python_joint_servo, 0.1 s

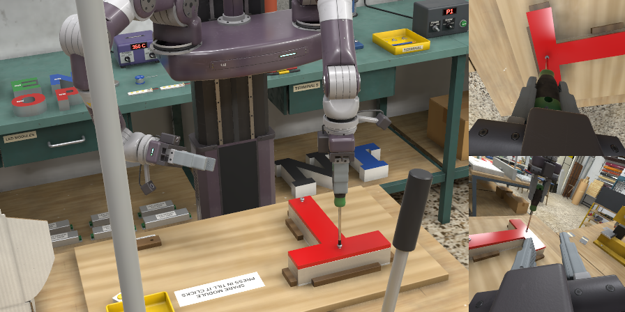R joints 49 71 22 105 -95 -84 -48, 381 -218 1109, 67 74 -7, 66 -55 50, 38. L joints -18 54 21 59 0 44 -93, 548 27 1094, 2 0 -100, -93 36 -2, 31. Torso joints 962. Base. Camera 1752 -547 1854, -85 25 -46, 30 95 -5
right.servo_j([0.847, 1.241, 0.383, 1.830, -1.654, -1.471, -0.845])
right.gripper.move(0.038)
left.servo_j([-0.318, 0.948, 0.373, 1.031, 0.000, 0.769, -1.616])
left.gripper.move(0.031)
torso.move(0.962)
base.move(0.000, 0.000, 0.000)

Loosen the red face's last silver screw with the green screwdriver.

right.servo_j([0.846, 1.240, 0.383, 1.831, -1.653, -1.471, -0.844])
left.servo_j([-0.316, 0.958, 0.371, 1.023, -0.001, 0.771, -1.138])
left.gripper.move(0.022)
